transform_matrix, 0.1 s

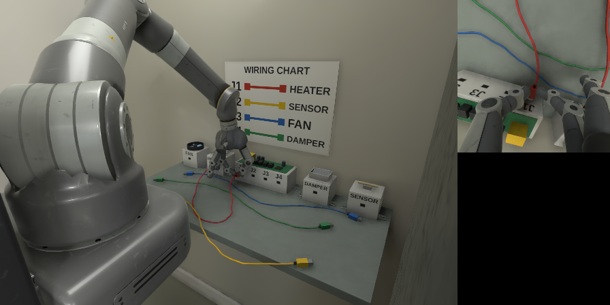R 679 122 56, 14 -7 -99, -13 99 -9, 9, tips 0 -18 175, 30 97 176, 0 14 176, -30 95 176. Base. Camera -107 -310 467, 81 48 -35, 50 -87 -2
matrix: -0.982 -0.127 0.143 0.679 -0.138 0.988 -0.072 0.122 -0.132 -0.091 -0.987 0.056; gripper: 0.009; thumb: 0.000 -0.018 0.175; index: 0.030 0.097 0.176; middle: 0.000 0.014 0.176; ring: -0.030 0.095 0.176
base: 0.000 0.000 0.000

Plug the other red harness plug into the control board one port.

matrix: -0.981 -0.125 0.149 0.692 -0.136 0.988 -0.071 0.122 -0.139 -0.090 -0.986 0.056; gripper: 0.000; thumb: 0.000 0.007 0.162; middle: 0.000 -0.022 0.157; ring: -0.030 0.094 0.176
